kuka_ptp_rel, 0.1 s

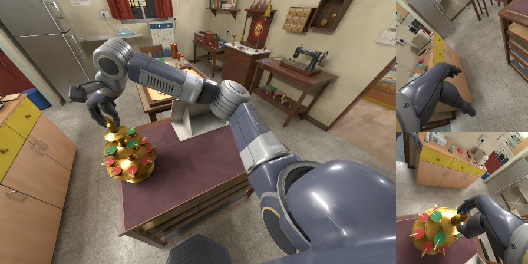R joints 6 98 -69 69 81 -76 13, 546 94 1142, 0 0 -100, 65 76 0, 22, tips 11 29 123, 26 66 125, 7 67 125, -10 43 56, -22 42 51. L joints 88 60 -52 84 63 -83 -18, 430 556 983, 0 0 -100, -100 -9 0, 96, tips 15 12 123, 21 -106 124, 4 -106 125, -13 -107 122, -28 -104 102. Torso joints 580. Base. Head -25 45. Camera 108 -32 1444, 64 -30 -71, -42 -91 0

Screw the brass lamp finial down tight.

R: PTP_REL {A1 -0.25, A2 0.33, A3 -0.41, A4 0.37, A5 -1.05, A6 -0.40, A7 2.84}
R: GRIP(7.3)
L: PTP_REL {A1 -0.03, A2 0.05, A3 0.01, A4 -0.01, A5 0.01, A6 -0.02, A7 0.04}
